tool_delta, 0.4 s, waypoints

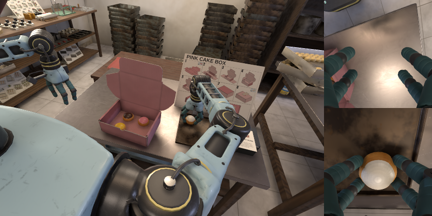R 194 570 578, 0 100 0, -98 0 20, 38, tips 19 -27 131, 19 27 132, -19 27 131, -19 -28 131. L -380 427 531, 0 100 0, -83 0 56, 62, tips 18 39 131, 19 -39 131, -19 -39 131, -19 39 131. Base. Camera 1447, 5 66 75, 100 -8 0

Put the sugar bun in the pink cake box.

R500500453500500500497t500501500i500499500m500500500r500501500 L500500500500500500501t500500499i500499499m500500500r500500500 B500500500
